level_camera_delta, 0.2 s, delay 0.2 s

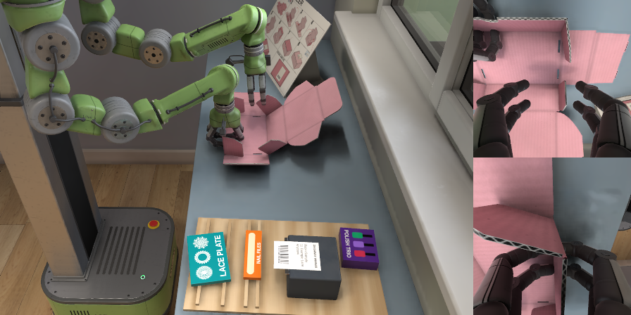R -37 879 1139, 1 99 14, -100 1 4, 0, tips 19 -4 129, 18 11 129, -18 12 128, -18 -3 130. L 65 781 1272, 10 99 0, 4 0 100, 73, tips 18 45 147, 18 -44 147, -18 -44 147, -18 45 147. Base. Camera 1623, 0 64 77, 100 0 0

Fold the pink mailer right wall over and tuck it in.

R500506474500501501500t499514488i500476483m500478485r500527475 L500500499500500500500t500500500i500500500m500500500r500500500 B500500500
